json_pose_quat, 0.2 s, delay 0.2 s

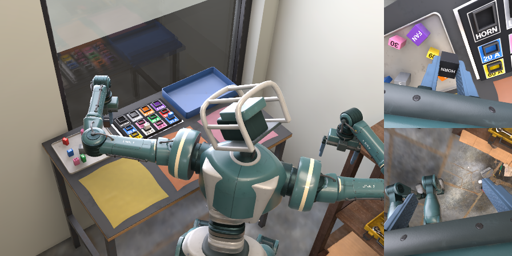R 327 -321 153, 0 0 -100, -1 -100 0, 110. L 274 637 90, 1 0 -100, 30 -95 0, 27. Base. Camera -1021 -112 1493, 69 19 -70, 30 -95 3
{"right": {"position": [0.327, -0.321, 0.153], "rotation": [0.002, -1.000, 0.004, -0.001], "gripper": 0.110}, "left": {"position": [0.274, 0.637, 0.090], "rotation": [0.001, 0.988, 0.154, 0.003], "gripper": 0.027}, "base": [0.000, 0.000, 0.000]}

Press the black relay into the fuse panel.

{"left": {"position": [0.306, 0.628, 0.090], "rotation": [0.002, 0.964, 0.267, 0.004], "gripper": 0.000}}
